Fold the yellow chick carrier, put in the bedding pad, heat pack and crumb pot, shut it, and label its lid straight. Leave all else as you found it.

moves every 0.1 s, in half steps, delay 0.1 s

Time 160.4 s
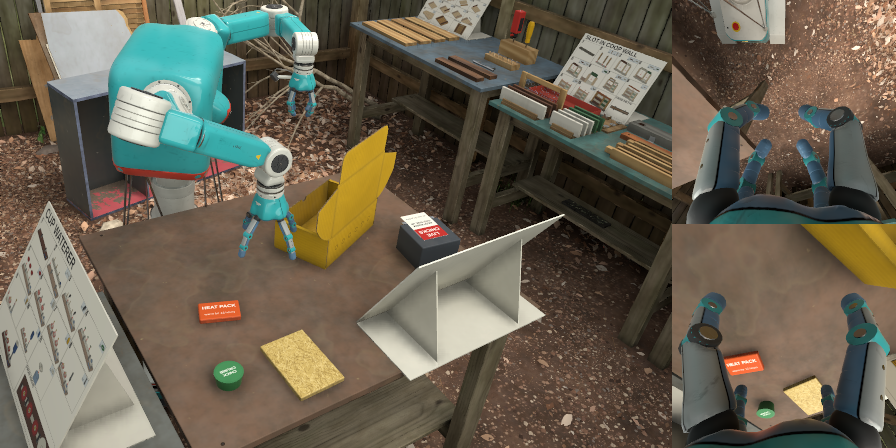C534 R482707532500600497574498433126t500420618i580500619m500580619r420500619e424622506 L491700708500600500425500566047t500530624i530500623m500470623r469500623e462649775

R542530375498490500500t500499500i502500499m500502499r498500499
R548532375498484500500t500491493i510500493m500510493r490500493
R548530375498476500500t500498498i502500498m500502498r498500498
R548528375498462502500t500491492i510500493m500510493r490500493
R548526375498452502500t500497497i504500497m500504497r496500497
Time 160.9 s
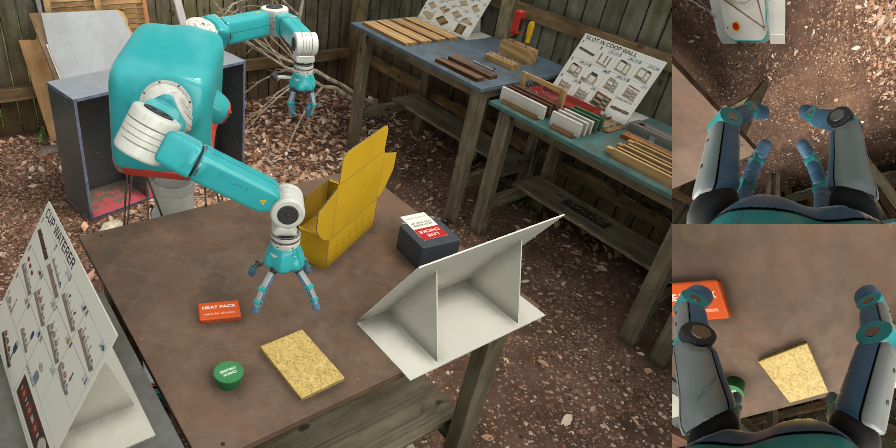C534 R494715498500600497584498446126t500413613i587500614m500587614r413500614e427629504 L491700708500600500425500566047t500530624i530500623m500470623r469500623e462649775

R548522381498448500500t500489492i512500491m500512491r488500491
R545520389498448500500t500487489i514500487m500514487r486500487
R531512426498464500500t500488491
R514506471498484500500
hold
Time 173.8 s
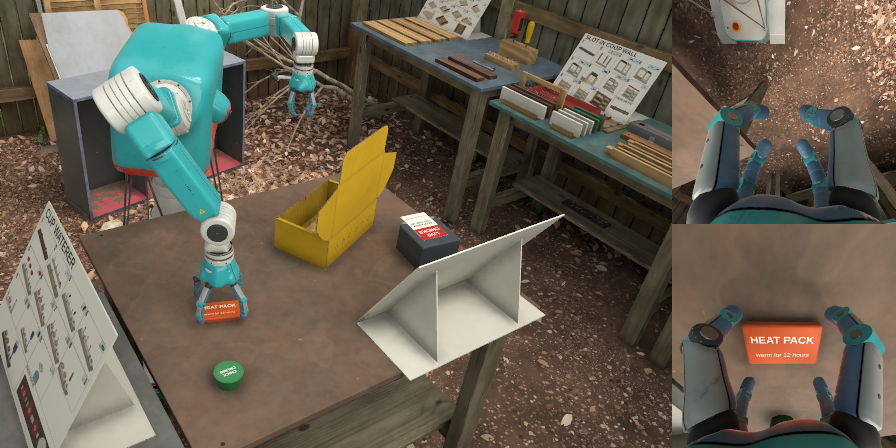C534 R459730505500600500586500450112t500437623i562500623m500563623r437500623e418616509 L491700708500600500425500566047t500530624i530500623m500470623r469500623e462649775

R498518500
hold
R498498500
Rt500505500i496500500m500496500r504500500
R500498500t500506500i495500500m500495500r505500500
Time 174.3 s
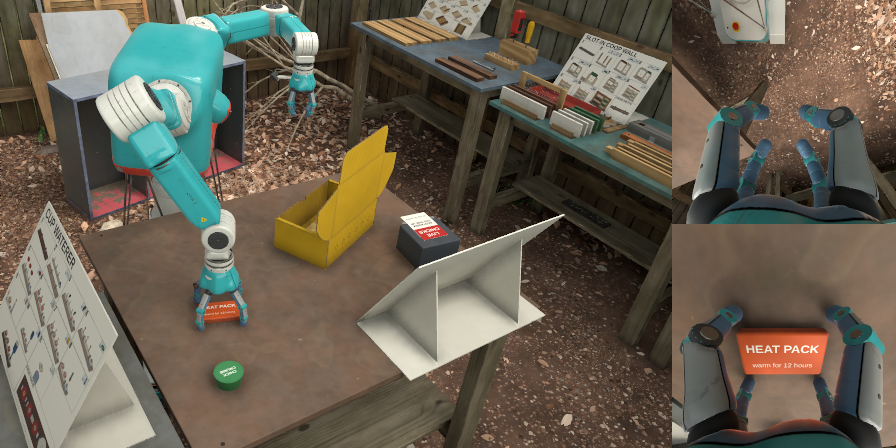C534 R458734505500600500586500450113t500437623i563500623m500563623r437500623e420619507 L491700708500600500425500566047t500530624i530500623m500470623r469500623e462649775

Ri495500500m500495500r505500500
Ri495500500m500495500r505500500
Rt500501500i495500500m500495500r505500500
Rt500502500i495500500m500495500r505500500
Rt500503500i495500500m500495500r505500500
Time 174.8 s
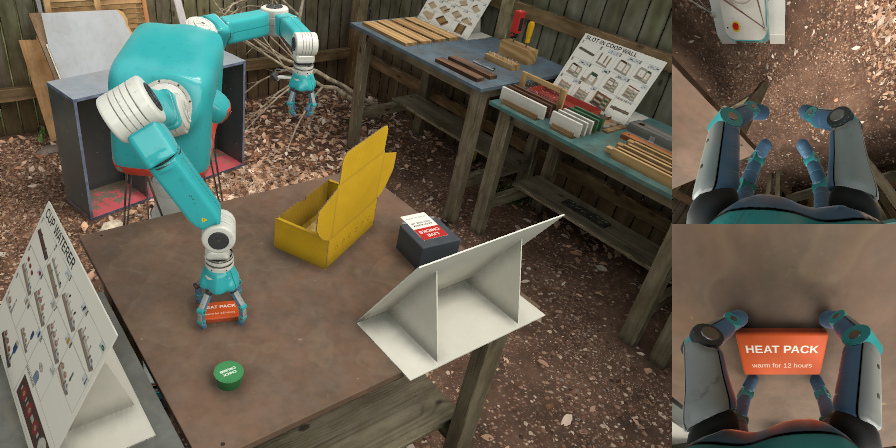C534 R458734505500600500586500450099t500443623i555500623m500555623r445500623e420619507 L491700708500600500425500566047t500530624i530500623m500470623r469500623e462649775

Rt500503500i495500500m500495500r505500500
Rt500504500i495500500m500495500r505500500
Rt500504500i495500500m500495500r505500500
Rt500504500i495500500m500495500r505500500
Rt500504500i495500500m500495500r505500500
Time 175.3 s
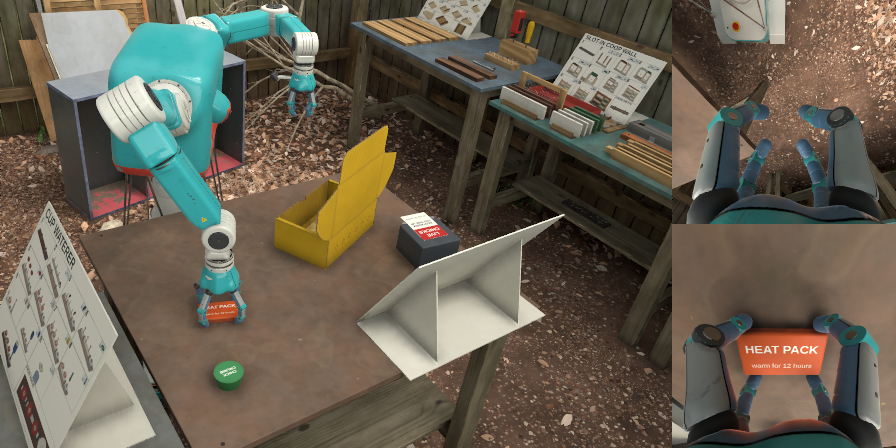C534 R459734505500600500586500450086t500449623i548500623m500548623r452500623e420619507 L491700708500600500425500566047t500530624i530500623m500470623r469500623e462649775

Rt500504500i500500501m500499500r505500500
Rt500499500i501500500r500500501
Rt500503501i492500500m500493500r507500500
Rt500508500i484500498m500485499r514500499
Rt500513499i480500497m500480497r519500497
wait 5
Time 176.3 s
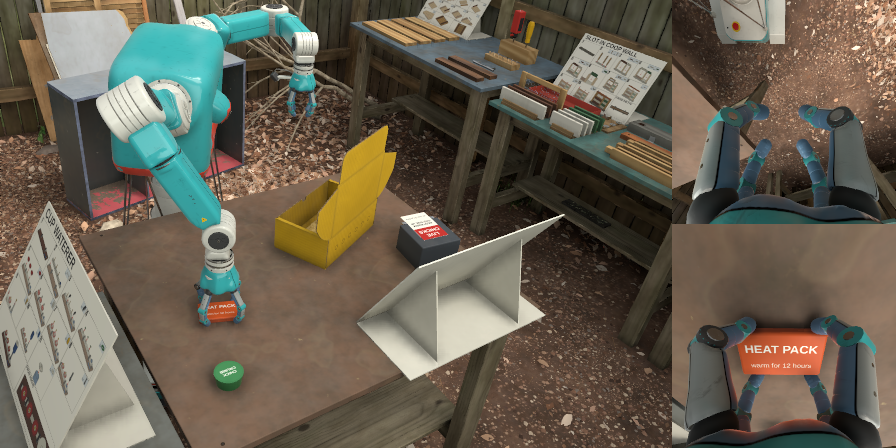C534 R459734505500600500586500450079t500453623i546500623m500545623r456500623e420619507 L491700708500600500425500566047t500530624i530500623m500470623r469500623e462649775

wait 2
R500470500
R504446502500502500500
R517440515500510500500
R536450530500520500500
R565462550500534500500
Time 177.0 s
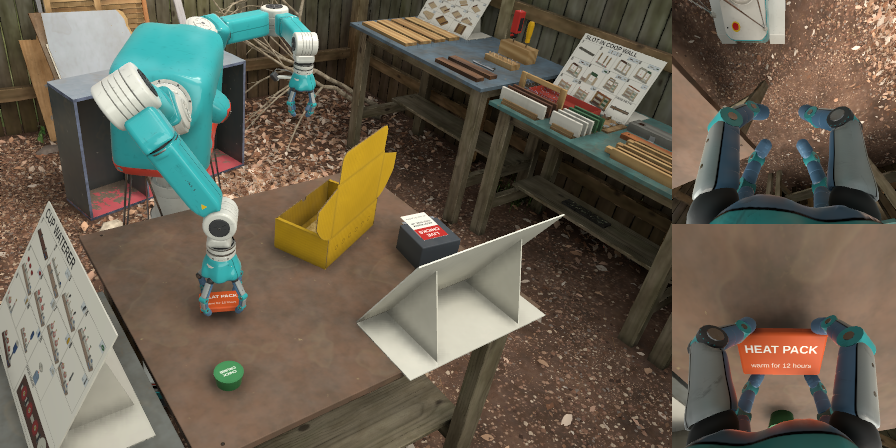C534 R460725507500600500585500447079t500453623i546500623m500545623r456500623e417614510 L490700708500600500425500566047t500530624i530500623m500470623r469500623e462649775

R584470568500546500500
R583472580502548500500
R570468587502542500500
R546456595500528500500
R523448600500516500500
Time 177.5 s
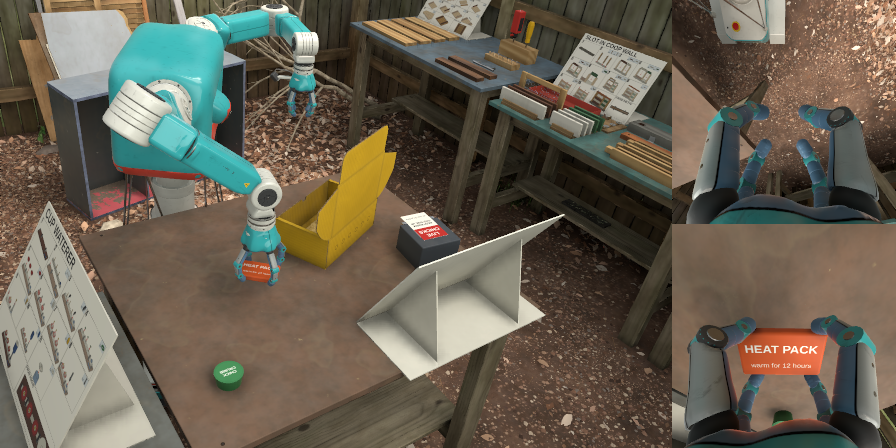C534 R480717525500600500560500420079t500453623i546500623m500545623r456500623e424622506 L491700708500600500425500566047t500530624i530500623m500470623r469500623e462649775

R517450601500510500500
R523460602500508500500
R540476597500510500500m501483497
R552490594502514500500m501483497e604602509
R560496592502516500500m501483497
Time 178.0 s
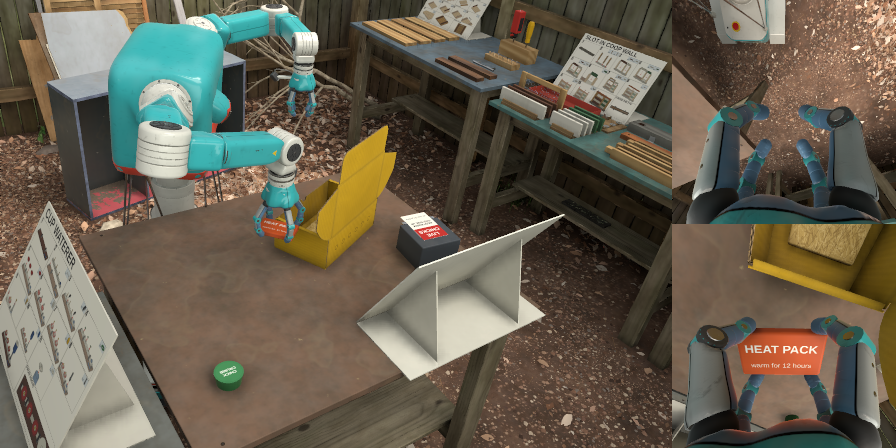C534 R488706552500600499550500413079t500453623i546500623m500545623r456500623e437639503 L491700708500600500425500566047t500530624i530500623m500470623r469500623e462649775

R562496592500516500500m501483497
R562498592500516500500m501483498
R560498592500516500500m502483498
R560498592500514500500m502483497
R560498592500514500500m502483497
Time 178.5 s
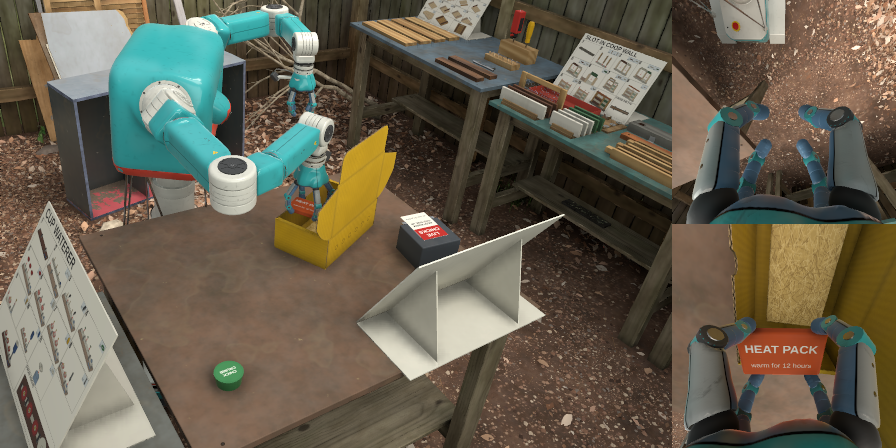C534 R503706575499600500538500407079t500453623i546500623m500545623r456500623e467659516 L491700708500600500425500566047t500530624i530500623m500470623r469500623e462649775

R560498590500516498500m502483497
R557496584500514498500m502483498
R535496552500508498500m502483498
R511496519m502483498
Rm502483497
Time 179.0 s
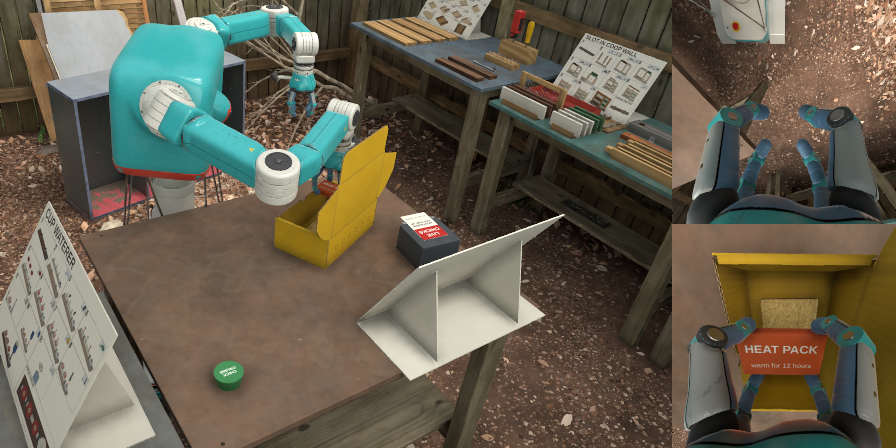C534 R520706599500600499525500403079t500453623i546500623m500545623r456500623e485664537 L491700708500600500425500566047t500530624i530500623m500470623r469500623e462650775

Rm502482497
R498502498m502482497
R502518494m502483498
R507538492m502483498
R506558494m502483498
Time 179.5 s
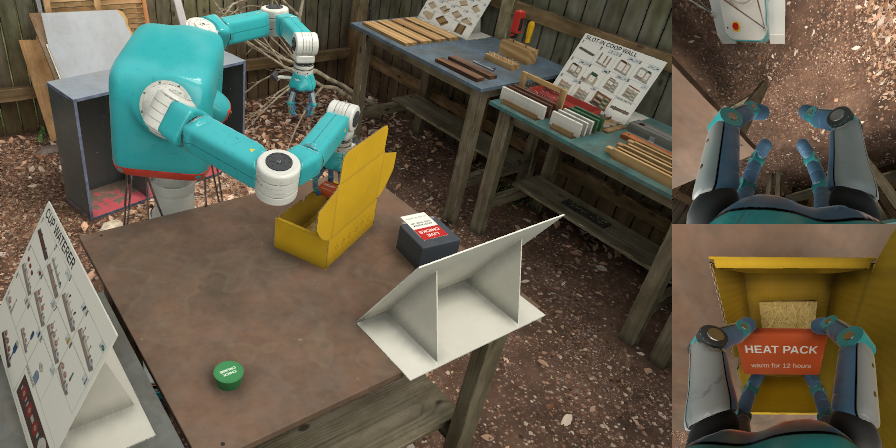C534 R520707599500600500525500403079t500453623i546500623m500545623r456500623e485665537 L491700708500600500425500566047t500530624i530500623m500470623r469500623e462650775

R502568498m502482497
R498568500m502482497
R498560500m502483497
R498546500m502483498
R498534500t500508500i486500499m502487499r513500498
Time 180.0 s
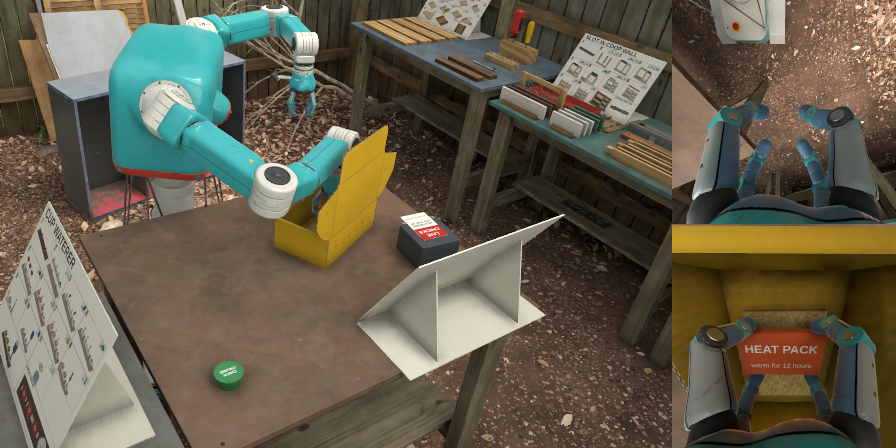C534 R521726598500600500525500403079t500453623i546500623m500545623r456500623e482674537 L491700708500600500425500566047t500530624i530500623m500470623r469500623e462650775

R498518500t500503500i495500500m501495500r504500500
Rt500499500i501500500m500501500r499500500
Rt500498500i502500500m500502500r498500500
Rt500497500i503500500m500503500r497500500
Rt500496500i504500500m500504500r496500500
Rt500489500i512500500m500513500r485500500
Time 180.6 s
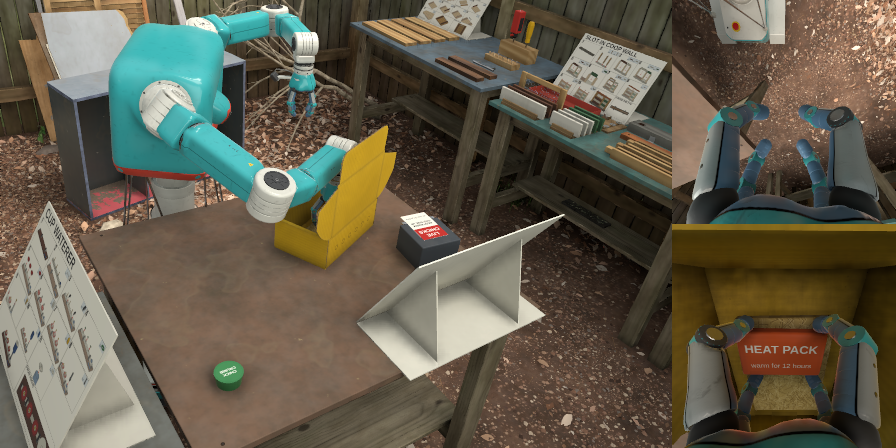C534 R521731598500600500525500403084t500450623i549500623m500547623r454500623e482676537 L491700708500600500425500566047t500530624i530500623m500470623r469500623e462650775

Rt500491500i510500500m500515500r483500500
Rt500495500i506500500m500514499r484500499
Rm500507499r489500498
Rt500501500r497500499
Rm500498500r504500500
